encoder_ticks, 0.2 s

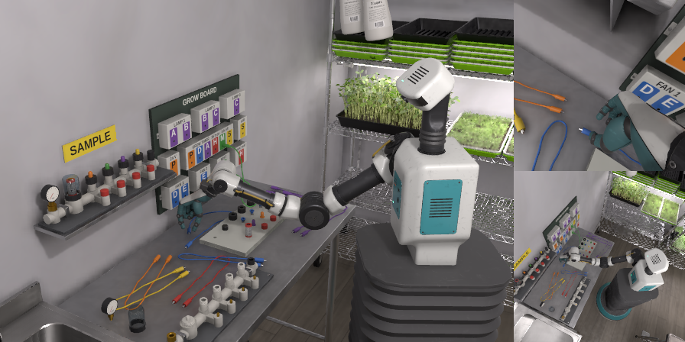R joints 47 6 68 5 -73 24, 686 -275 74, 10 24 -97, 93 -37 0, 14, tips 15 26 124, 15 67 125, 7 43 73, -10 40 66, -21 40 59. Torso joints 341. Base. Camera 428 1309 975, 2 -92 -40, -100 -2 0
2588,2119,2818,2101,1215,2320,14,15,26,124,15,67,125,7,43,73,-10,40,66,-21,40,59,341,0,0,2048

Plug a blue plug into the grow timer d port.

2589,2119,2818,2101,1211,2320,14,15,26,124,15,67,125,6,44,74,-10,40,66,-21,39,59,341,0,0,2048
